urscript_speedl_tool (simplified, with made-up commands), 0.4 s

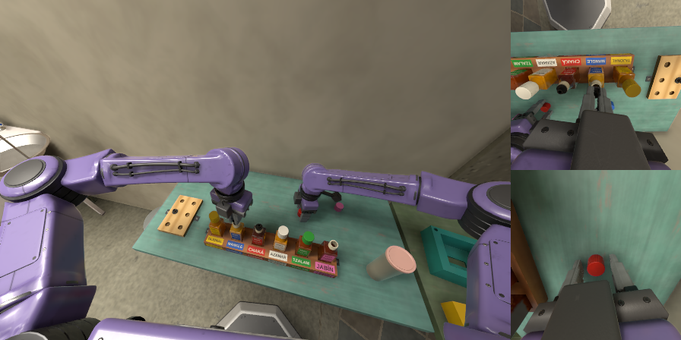R 184 597 344, 0 100 0, 3 0 100, 51. L -59 455 246, 0 100 0, -90 0 43, 10. Base. Head 5 46. Camera 1361, 0 72 69, 100 0 0

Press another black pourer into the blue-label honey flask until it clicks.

right: speedl(in_tool([0.000, 0.000, 0.000, 0.00, 0.00, 0.00]), a=5)
right: rq_move(118)
left: speedl(in_tool([-0.001, 0.002, 0.044, 0.00, 0.00, 0.00]), a=5)
left: rq_move(239)
set_base([0.000, 0.000, 0.000])
set_head([0.00, 0.00])
